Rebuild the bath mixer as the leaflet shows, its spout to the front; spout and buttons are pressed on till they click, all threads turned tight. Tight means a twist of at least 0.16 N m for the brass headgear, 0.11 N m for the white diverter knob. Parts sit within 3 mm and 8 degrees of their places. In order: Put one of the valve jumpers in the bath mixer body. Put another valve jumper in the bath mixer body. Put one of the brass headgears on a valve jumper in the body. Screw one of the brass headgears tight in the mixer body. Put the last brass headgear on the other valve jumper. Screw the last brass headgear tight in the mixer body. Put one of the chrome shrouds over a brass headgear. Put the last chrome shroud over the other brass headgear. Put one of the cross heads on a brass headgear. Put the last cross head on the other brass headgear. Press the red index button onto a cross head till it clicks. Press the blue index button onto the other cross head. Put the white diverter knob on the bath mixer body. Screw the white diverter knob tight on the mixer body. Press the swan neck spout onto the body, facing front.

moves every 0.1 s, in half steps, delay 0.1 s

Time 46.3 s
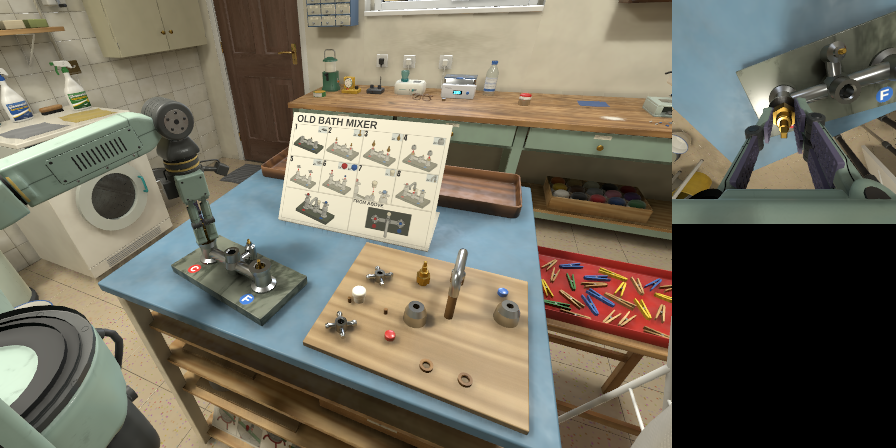C533 R427600400500600500550500413025e373555330

R500500500500610500500
R500500500500608500500e499508502
R500500500500608500500e501486496
R500500500500608500500
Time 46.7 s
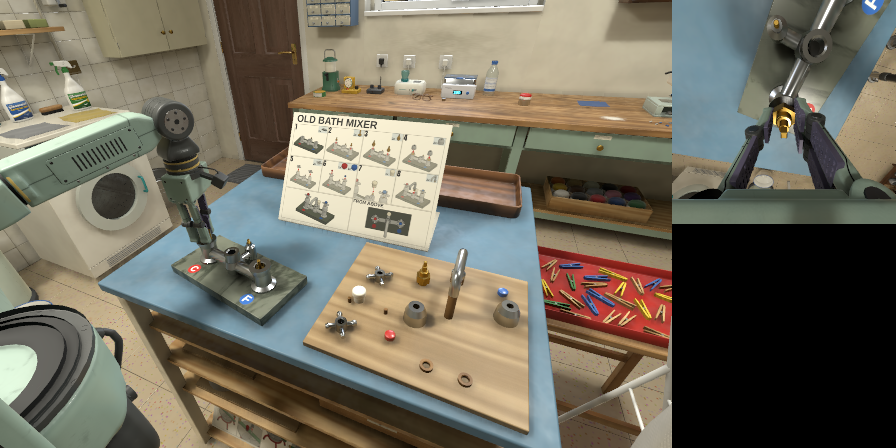C533 R427600400500600500463500407025e373553330

R500500500500610500500
R500500500500608500500
R500500500500606500500e499488496
R500500500500606500500
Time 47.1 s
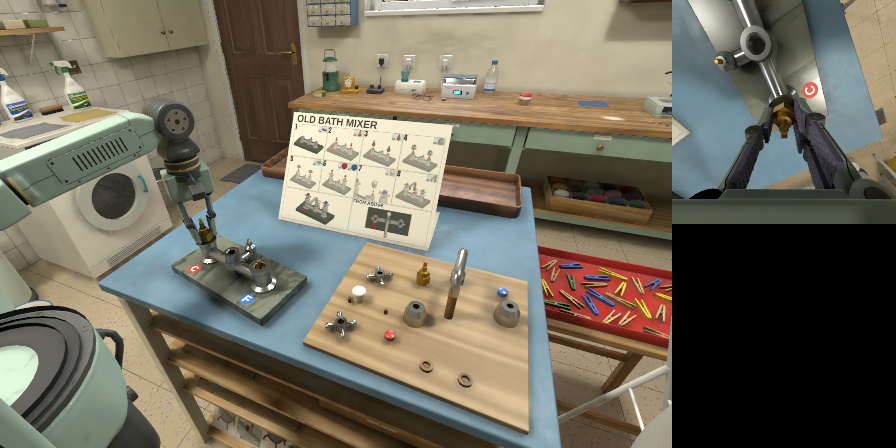C533 R427600400500600500408500462025e373554330

R500500500500586500500e501492498
R500500500500560500500
R500500500500536500500
R500500500500520500510
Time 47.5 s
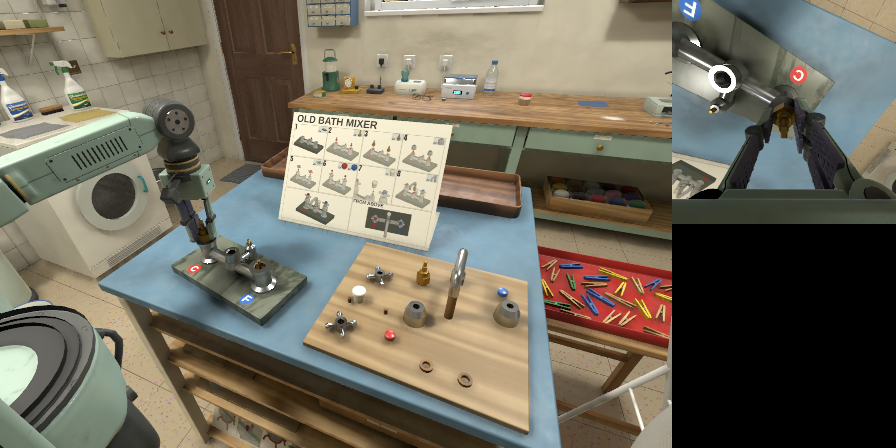C533 R427600400500600500401500517025e373554330

R500500500500508500500
hold
hold
R500500500500496500500
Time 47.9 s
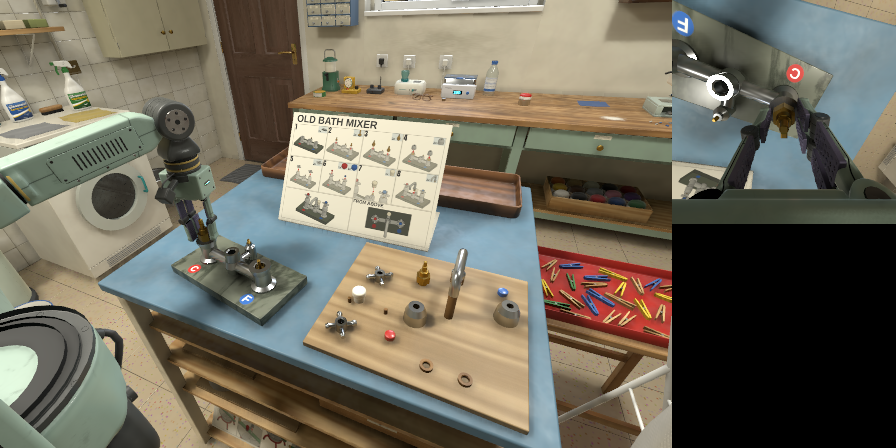C533 R427600400500600500403500523036e373554330

R500500500500478500500
R500500500500454500500
R500500500500426500500
R500500500500404500500
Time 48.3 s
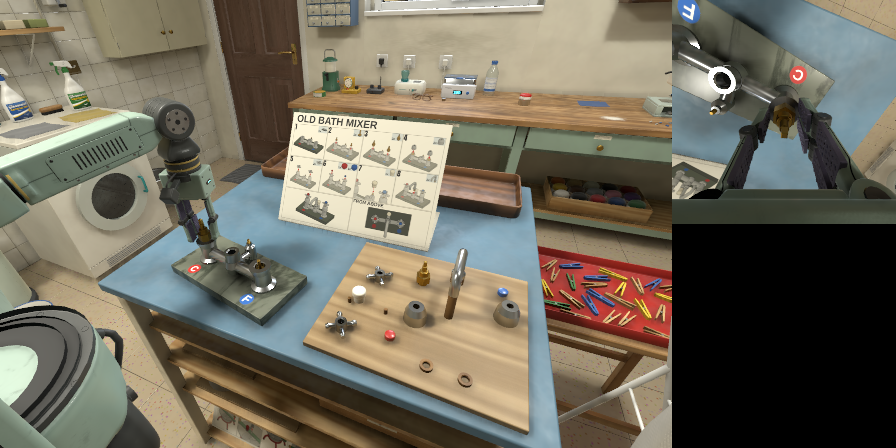C533 R427600400500600500400500499036e373552330

R500500500500394500500
R500498500500392500500
R500500500500394500500
R500500500500392500500
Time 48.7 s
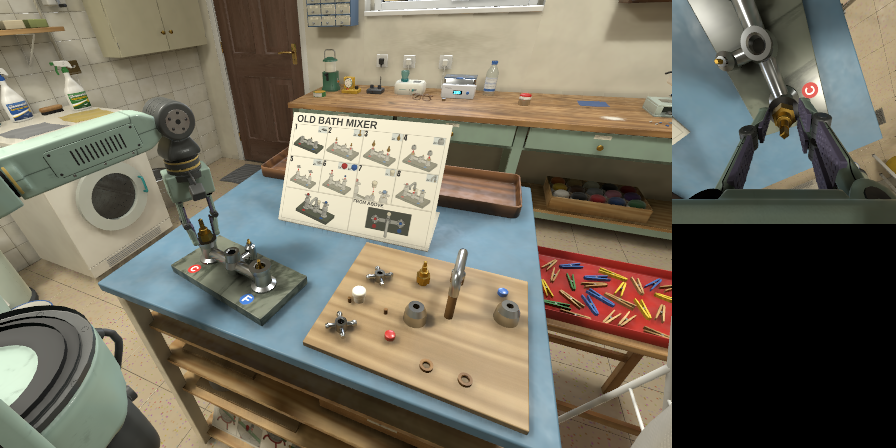C533 R427600400500600500429500429036e373548328

R500500500500390500500
R500500500500392500500
R500500500500392500500
R500500500502392501500
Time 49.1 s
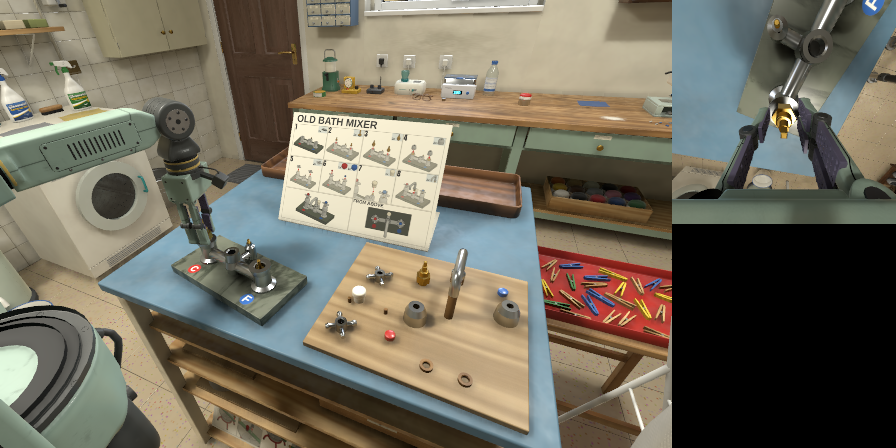C533 R427600400500600499503499400036e375542327

R500500500502394501500e499494496
R500498500500394500500e498502499
R500500500501392498500e499498497
R500500500500390500500e498504499
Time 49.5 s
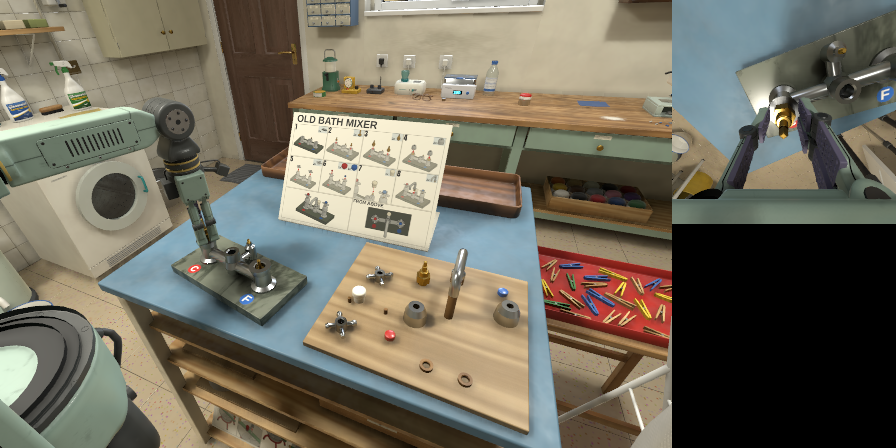C533 R427600400500600500574500433036e375541326

R500500500500394500500
R500500500500394500500e500500500
R500498500500390500500e497506501
R500500500500390500500
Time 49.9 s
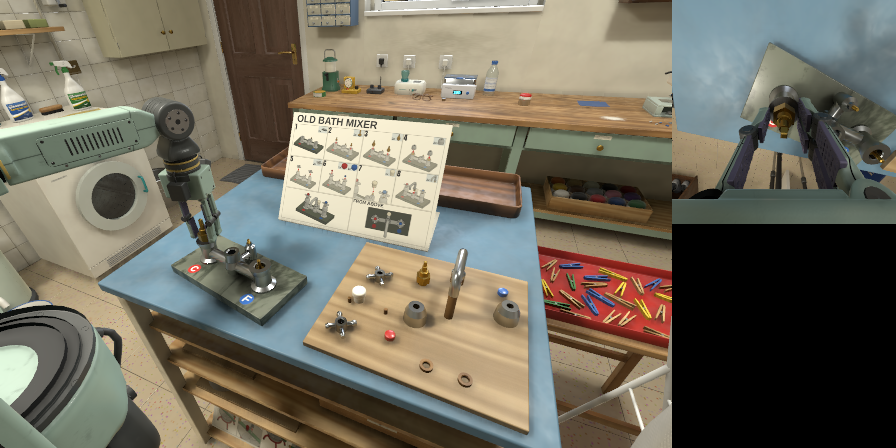C533 R427600400500600500600500506036e374541327

R500500500500392500500e499504502
R500500500500392500500e499506502
R500502500500394500500e502498501
R500500500500392500500e499504502
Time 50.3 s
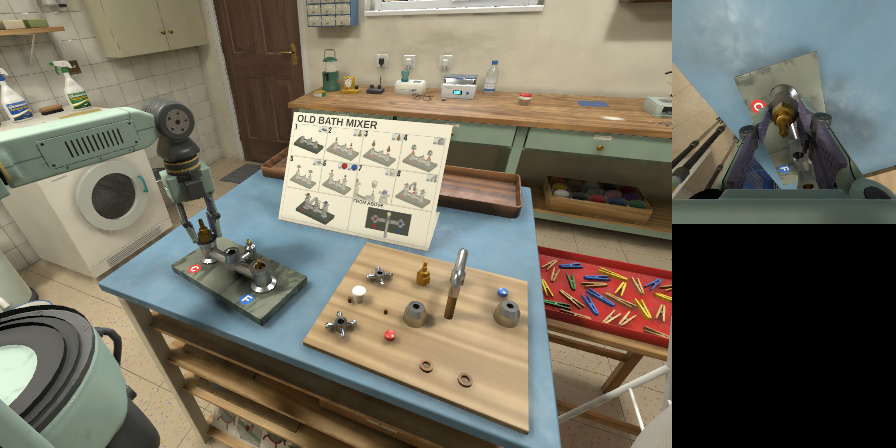C533 R427600400500600500572500569036e374542327

R501500498500390500500
R500500500500396500500
R500498500500418500500e503492499
R500500500500442500500e494520504
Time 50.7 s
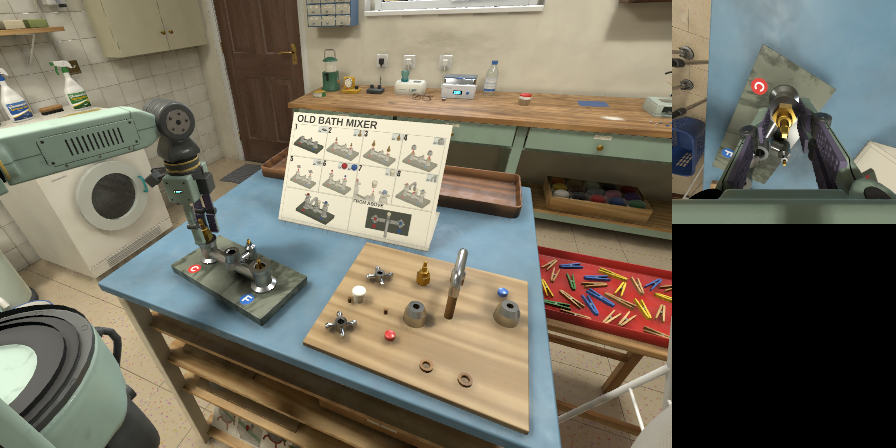C533 R427600400499600500494500600036e375539326

R500502500500466500500
R500502500500482500500
R500498500500492500500
hold
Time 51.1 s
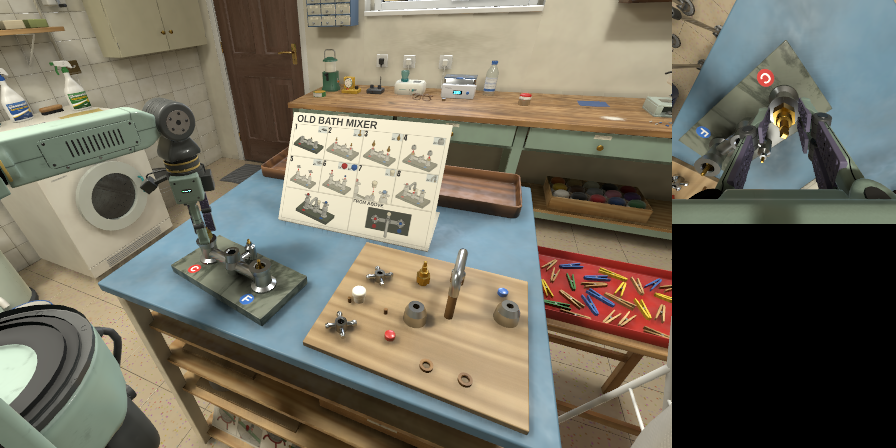C533 R427600400500600500472500596036e375541327

hold
R500500500500502500464
hold
hold
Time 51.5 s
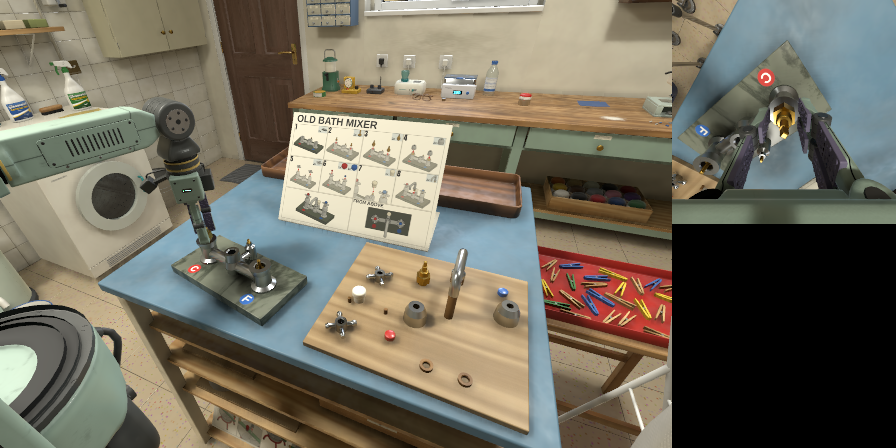C533 R427600400500600500471500596032e375541327

hold
hold
hold
hold
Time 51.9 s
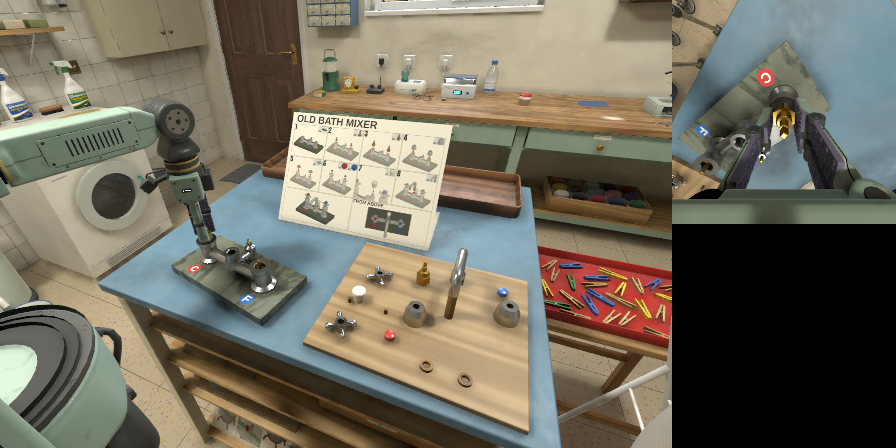C533 R427600400500600500471500596026e375541327

hold
hold
hold
R500500500500522500500
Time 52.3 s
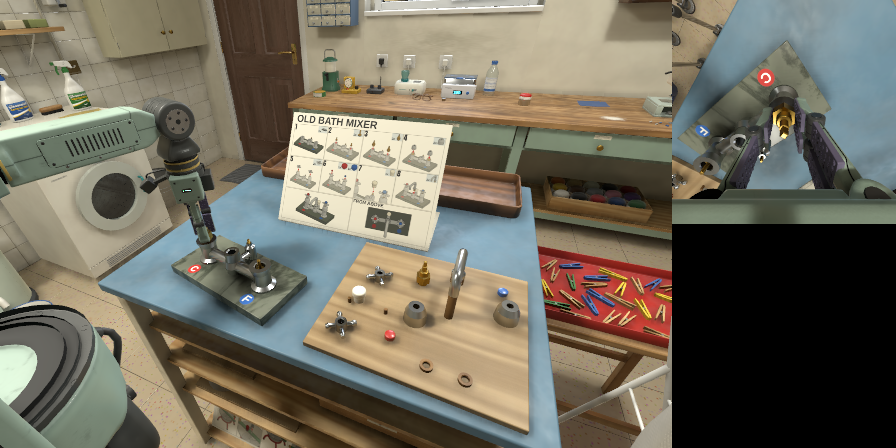C533 R427600400500600500471500596025e375541327

R500500500500548500500
R500500500500574500500
R500500500500596500500e495530509
R500500500500608500500
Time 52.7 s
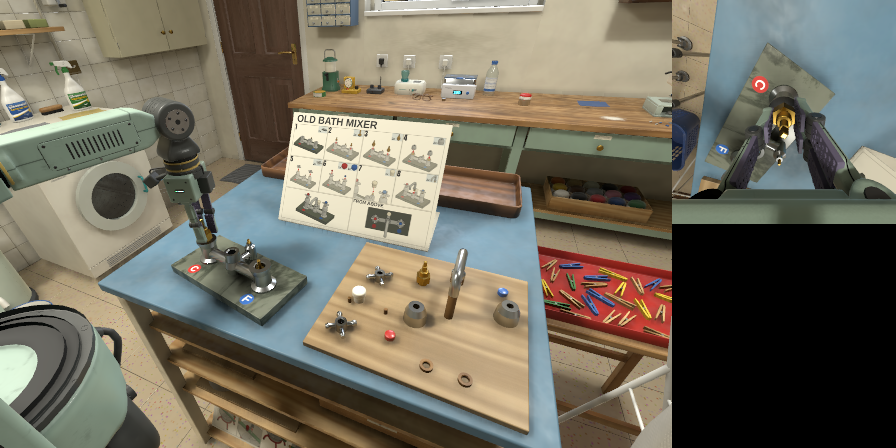C533 R427600400500600500512500599025e374543327

R500500500500606500500
R500500500500608500500
R500500500500606500500
R500500500500610500500
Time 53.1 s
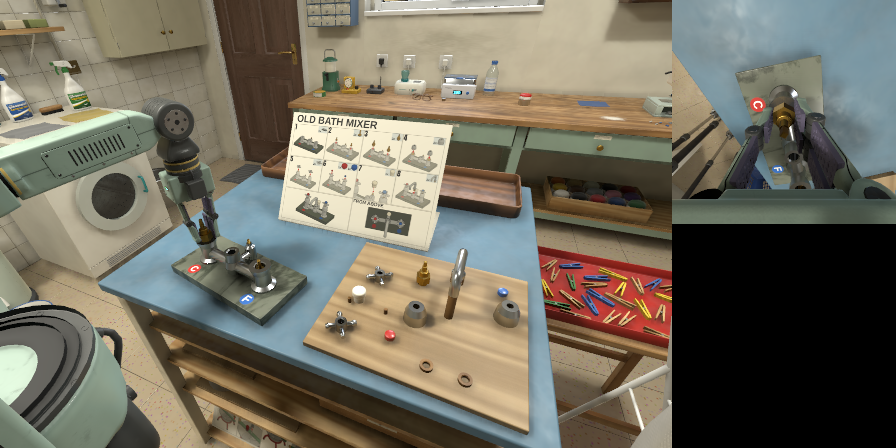C533 R427600400500600500585500552025e373551329

R500500500500608500500
R500500500500608500500
R500500500500606500500
R500500500500610500500e502494501
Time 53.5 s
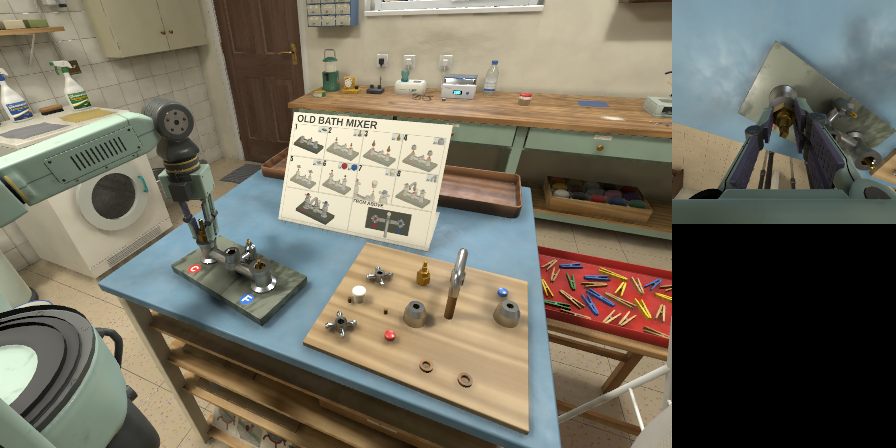C533 R427600400500600500599500485025e372554329

R500500500500608500500
R500500500500606500500
R500500500500608500500e499508502
R500500500500608500500e501486496
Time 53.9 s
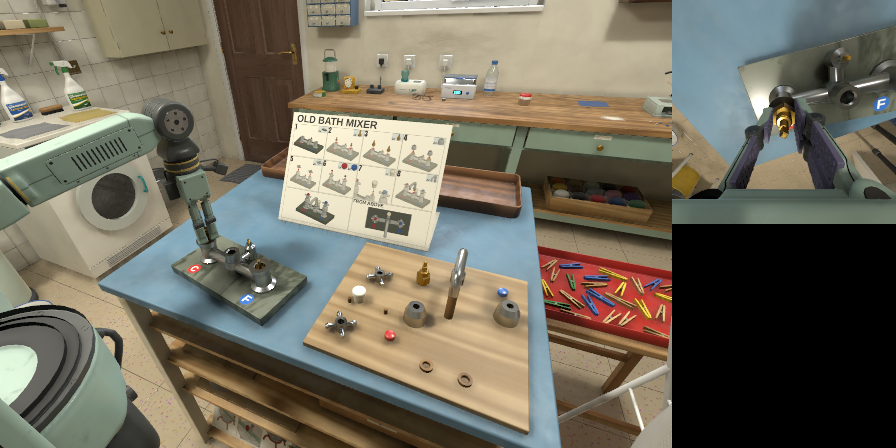C533 R427600400500600500549500413025e372555330

R500500500500606500500
R500500500500608500500
R500500500500608500500
R500500500500608500500e501490498
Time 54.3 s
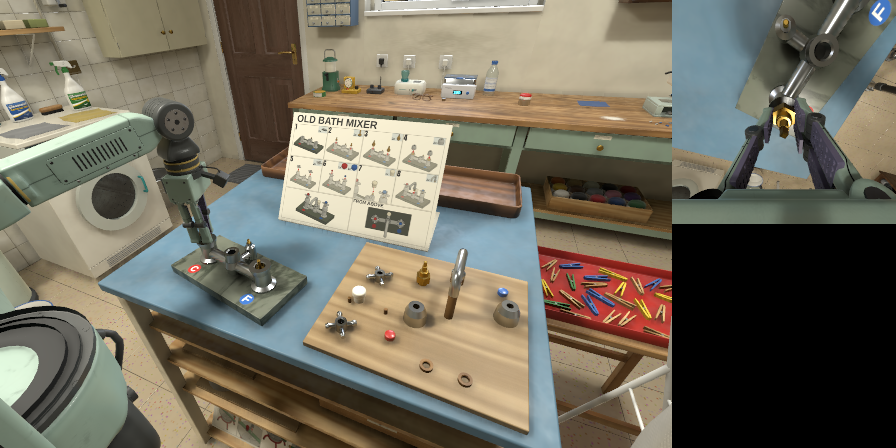C533 R427600400500600500472500404025e373556330

R500500500500608500500e501482496
R500500500500606500500
R500500500500608500500
R500500500500608500500e501492498
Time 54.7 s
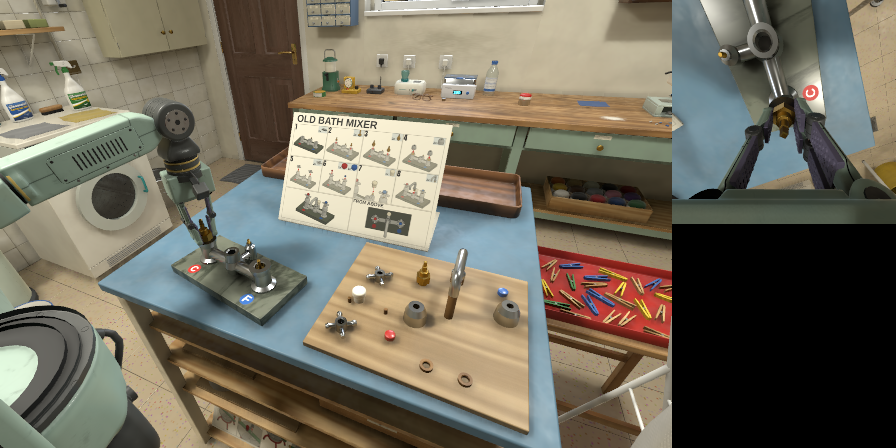C533 R427600400500600500417500444025e373554330

R500500500500604500500
R500500500500584500500e499498497
R500500500500558500500
R500500500500536500500
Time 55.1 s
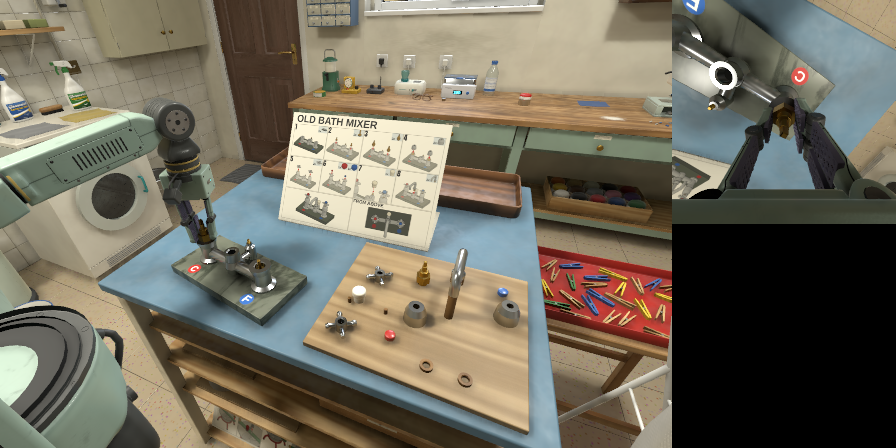C533 R427600400500600500400500509025e373554330

R500500500500520500510
R500500500500510500500
hold
hold
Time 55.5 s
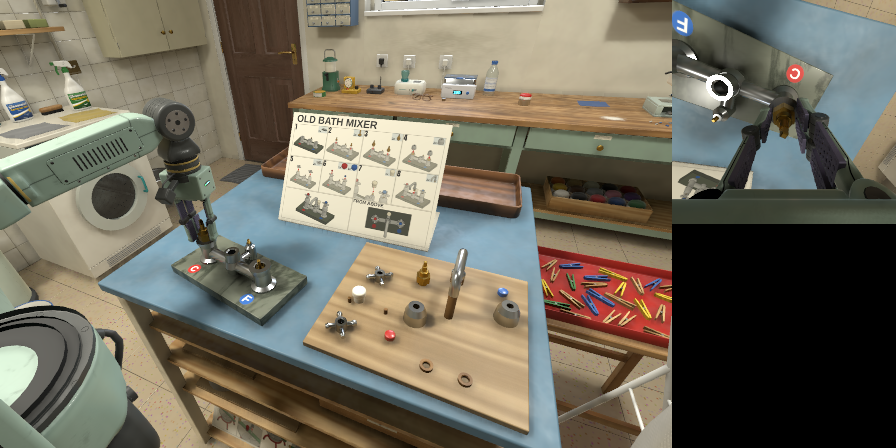C533 R427600400500600500403500523036e373555330

R500500500500496500500
R500500500500476500500
R500500500500454500500
R500500500500426500500
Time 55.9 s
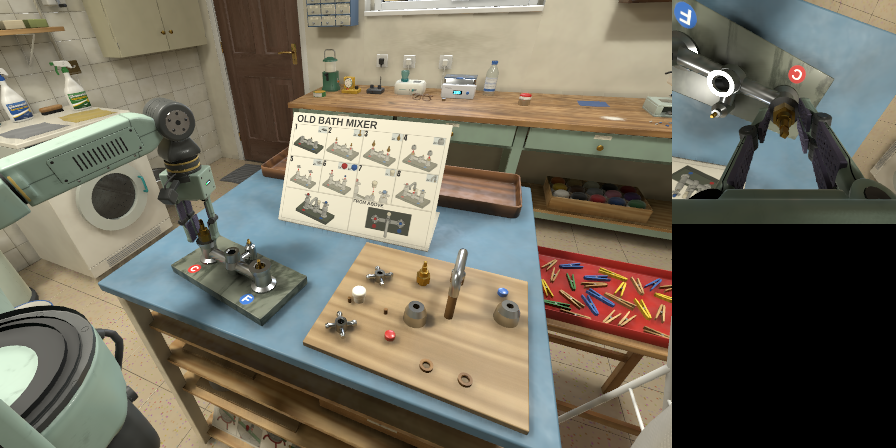C533 R427600400500600500400500506036e373554330

R500500500500404500500
R500500500500392500500
R500500500500392500500
R500500500500392500500
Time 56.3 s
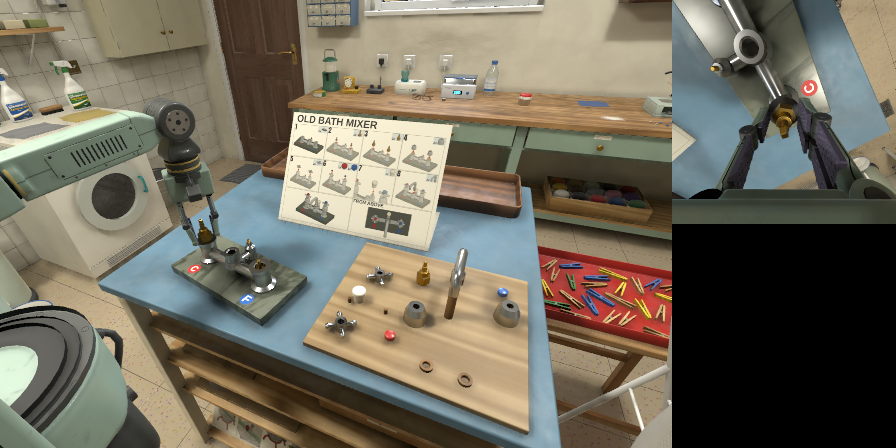C533 R427600400500600499417499444036e373551329

R500500500500392500500
R500500500500392500500
R500500500502392501500
R500500500502394501500
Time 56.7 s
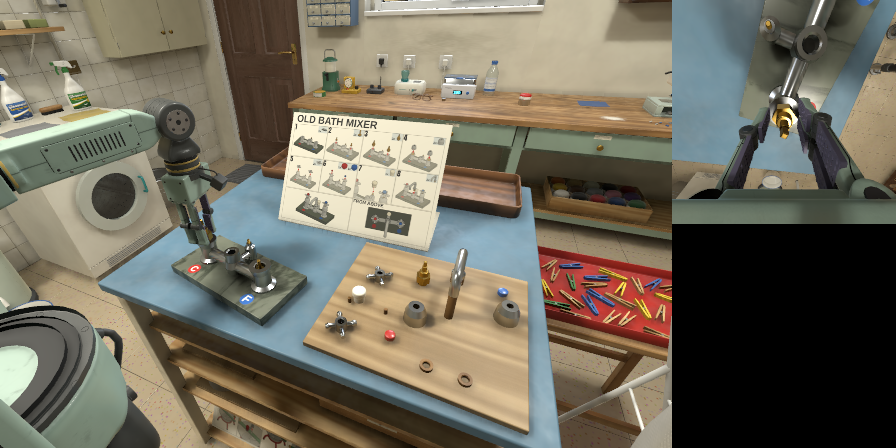C533 R427600400500600499483499401036e374546328

R500500500500394500500
R500500500501392498500e501490496
R500498500500392500500e499498497
R500500500500392500500e501496498
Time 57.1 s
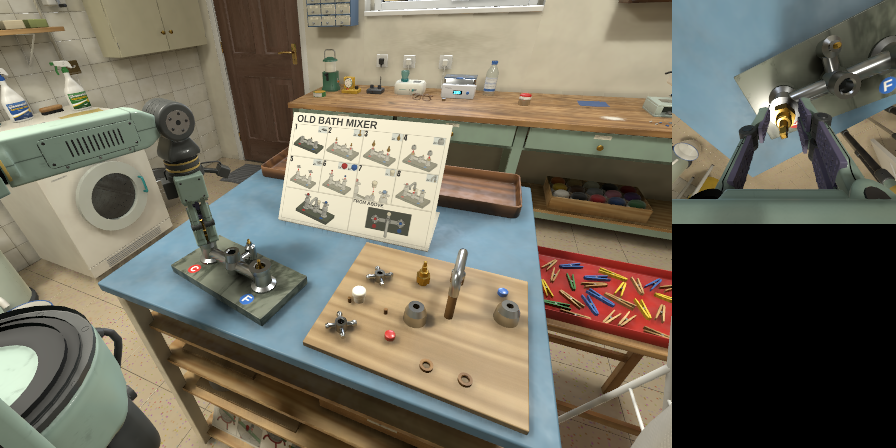C533 R427600400500600500566500425036e375541327

R500500500500390500500e499504502
R500500500500392500500
R500500500500394500500e500500500
R500500500500394500500e497508501
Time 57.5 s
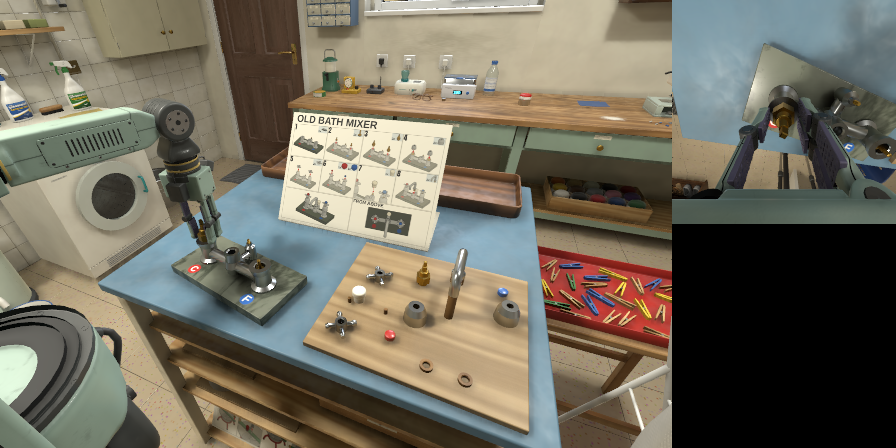C533 R427600400500600500599500486036e375541327

R500500500500392500500
R500500500500392500500e499504502
R500500500500392500500e497508501
R500502500500392500500
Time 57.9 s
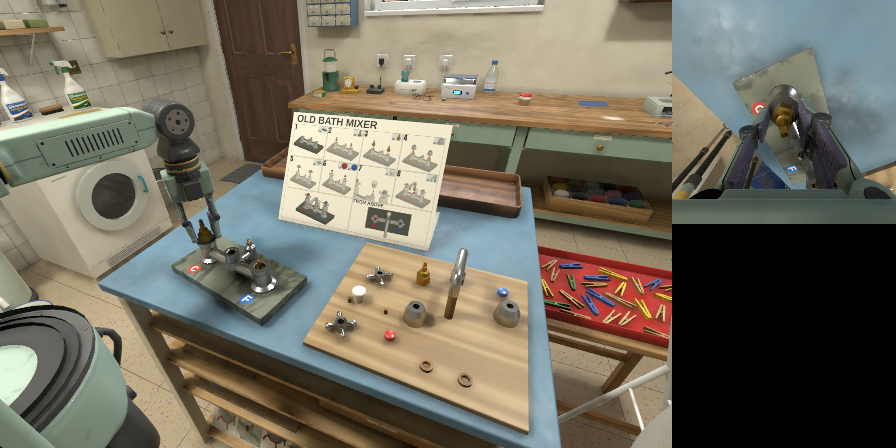C533 R427600400500600500572500569036e374542327

R500498500500394500500e502498501
R500498500500394500500e499504502
R500502500500396500500
R500500500500416500500
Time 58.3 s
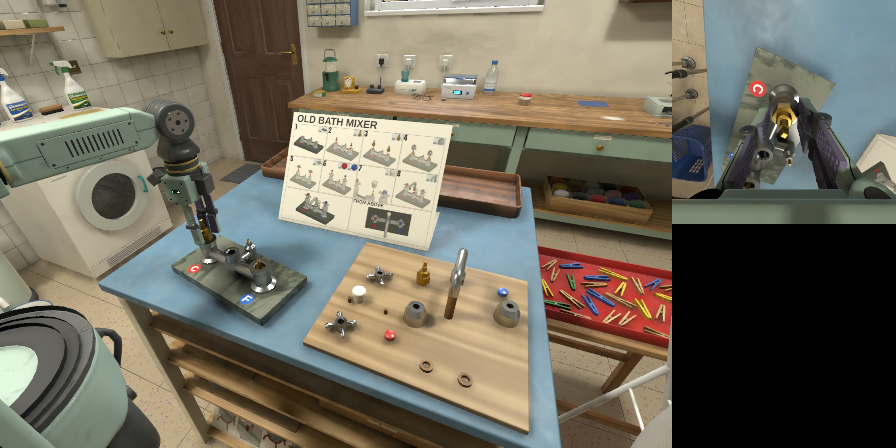C533 R427600400500600500511500599036e375541327

R500500500500442500500
R500500500500464500500
R500500500500482500500
hold
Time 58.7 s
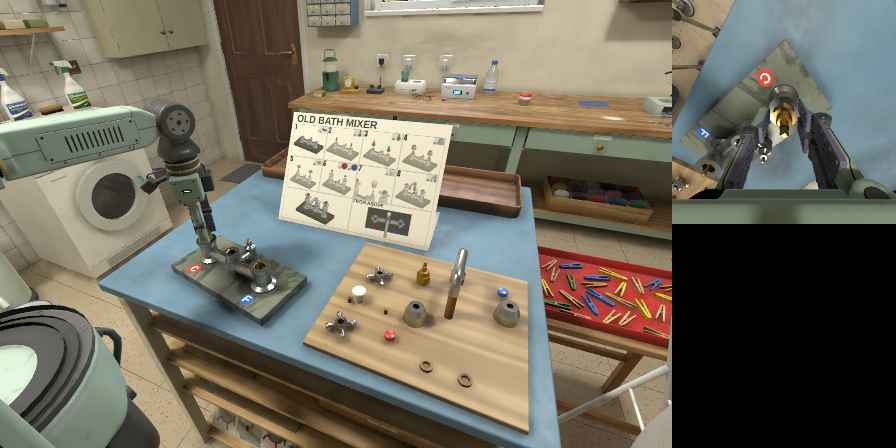C533 R427600400500600500472500596036e376537326

R500500500500498500500
R500500500500500500464
hold
hold
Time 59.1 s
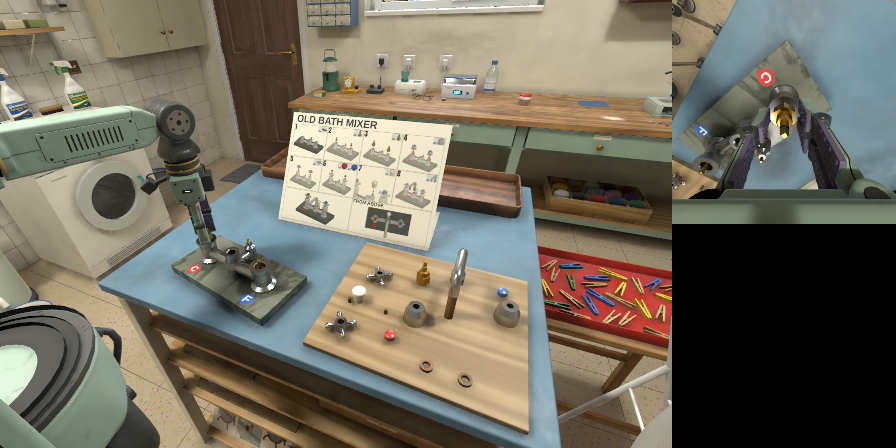C533 R427600400500600500471500596033e376537326

hold
hold
hold
hold
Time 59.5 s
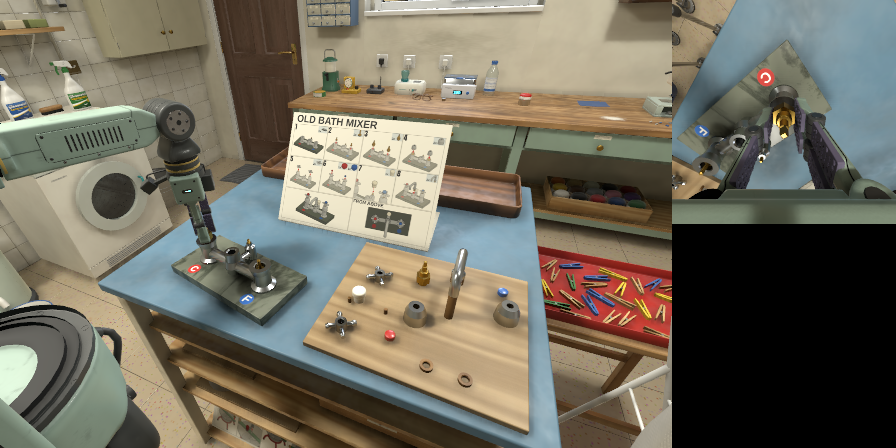C533 R427600400500600500471500596026e376537326

hold
hold
hold
R500500500500520500500
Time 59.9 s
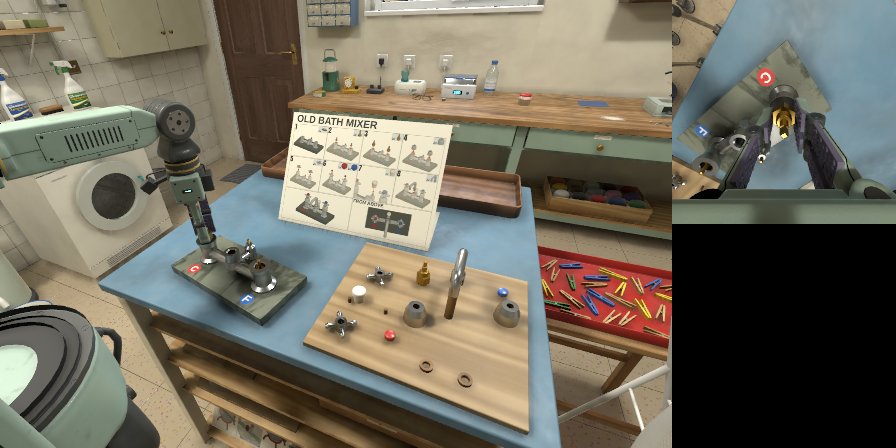C533 R427600400500600500471500596025e376537326

R500500500500546500500
R500500500500572500500
R500500500500590500500e491532508
R500500500500600500500
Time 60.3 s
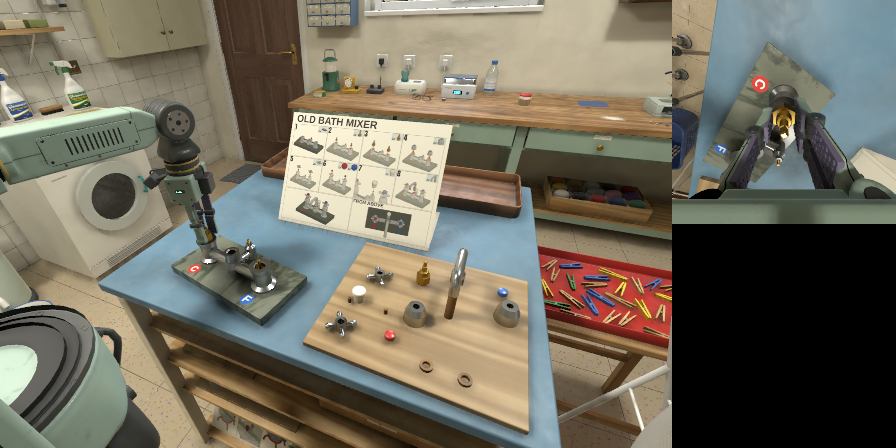C533 R427600400500600500510500599025e375539326

R500500500500602500500
R500500500500602500500
R500500500500600500500
R500500500500604500500
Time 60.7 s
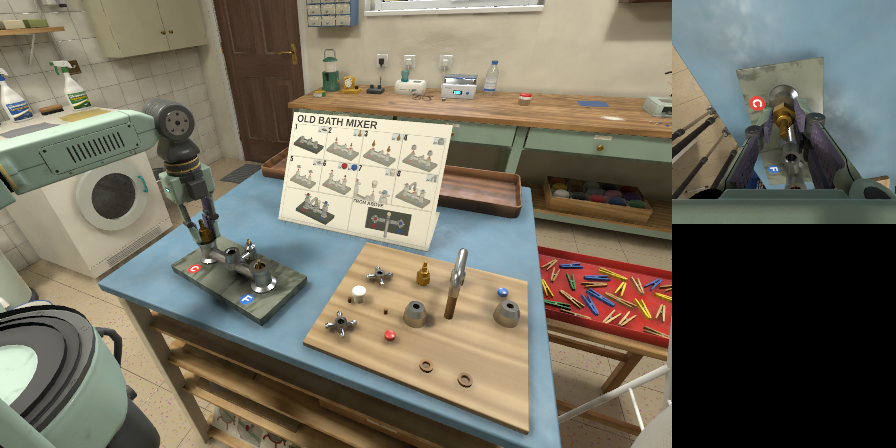C533 R427600400500600500581500558025e373547328

R500500500500604500500
R500500500500604500500
R500500500500602500500
R500500500500604500500
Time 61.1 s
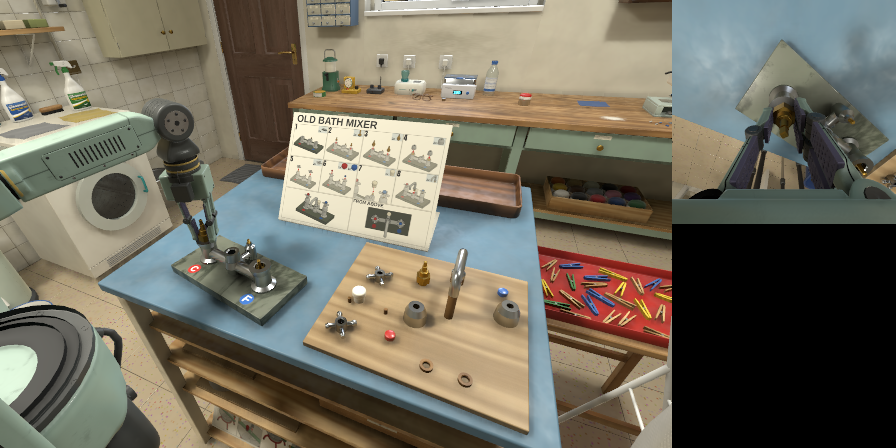C533 R427600400500600500599500486025e373552329

R500500500500602500500
R500500500500600500500
R500500500500600500500e501502503
R500500500500604500500e501492498
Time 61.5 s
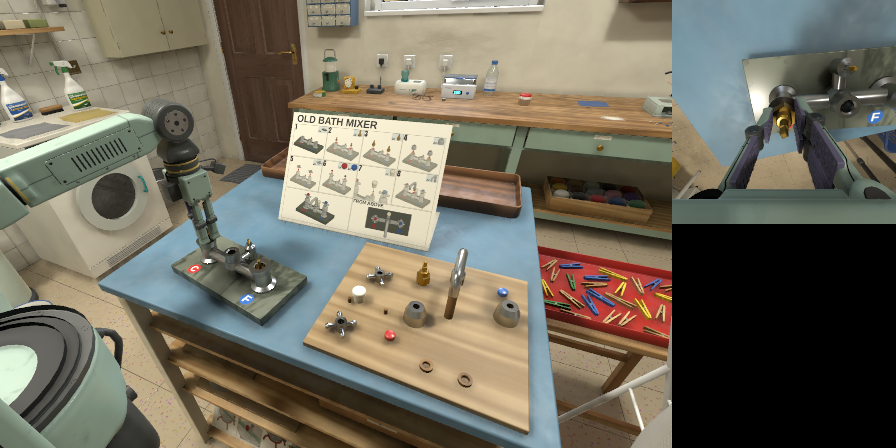C533 R427600400500600500562500422025e372554330

R500500500500602500500
R500500500500602500500
R500500500500600500500e499508502
R500500500500602500500e501484496
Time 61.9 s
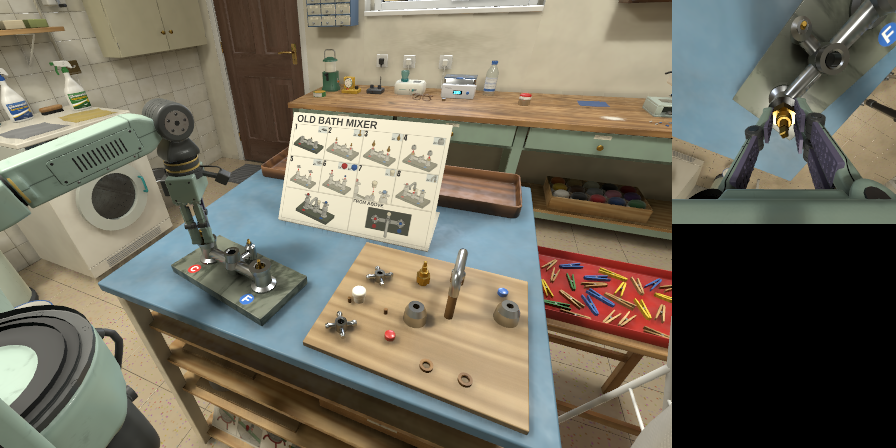C533 R427601400500600500501500400025e372555330

R500500500500602500500
R500500500500602500500
R500500500500600500500
R501500498500580500500e501502503
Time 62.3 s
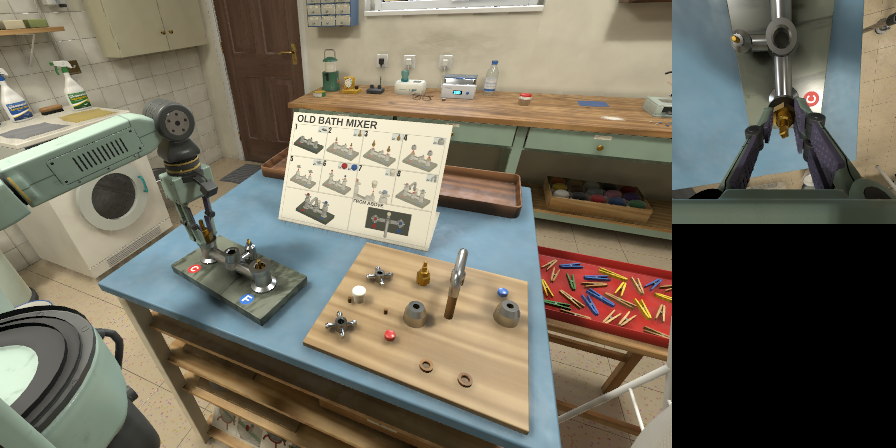C533 R427601400500600500432500427025e373555330

R501500498500556500500e500480494
R501500498500534500500
R500500500500520500500e499490496
hold
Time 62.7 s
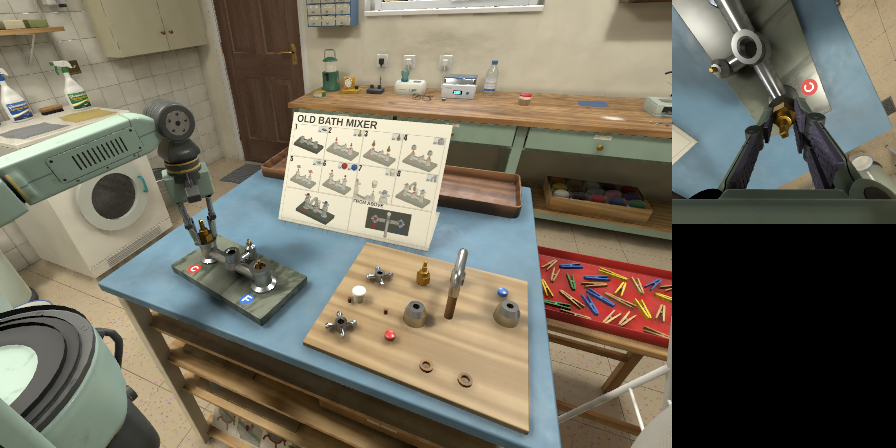C533 R427601400500600500410500456025e373553330

hold
hold
R501500498500508500500
R501500498500514500500
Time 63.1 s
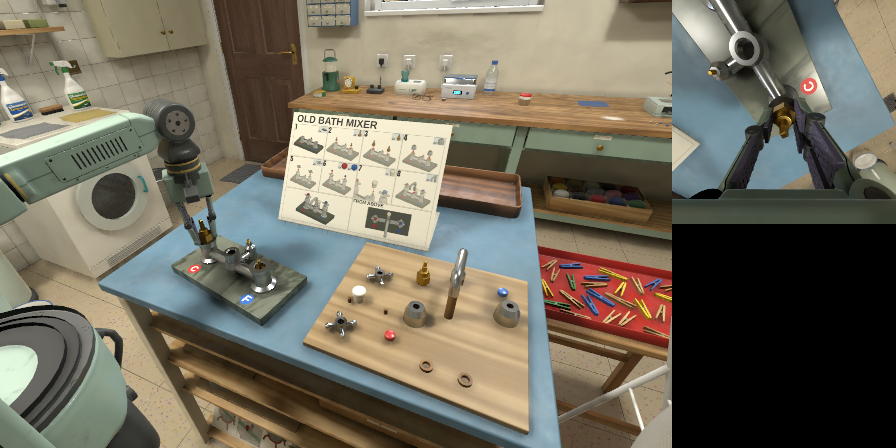C533 R427601400500600500409500458025e373553330

R501500498500516500500
R501500498500514500500
hold
hold
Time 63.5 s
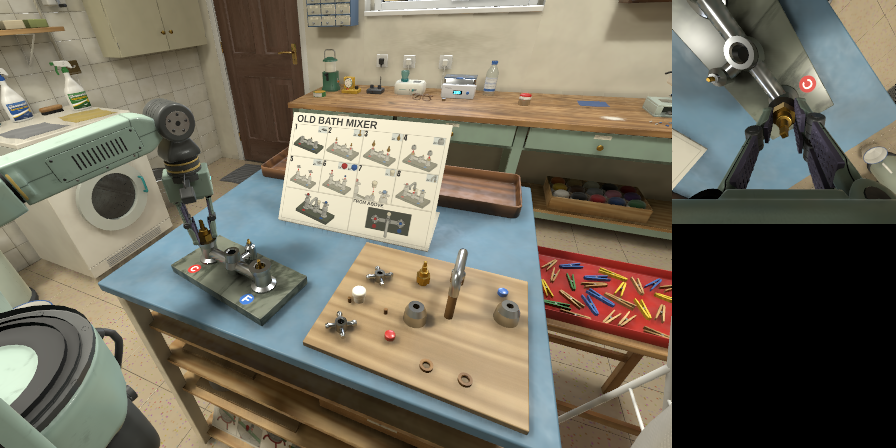C533 R427601400500600500406500467025e373553330

R500500500500502500511
hold
hold
hold
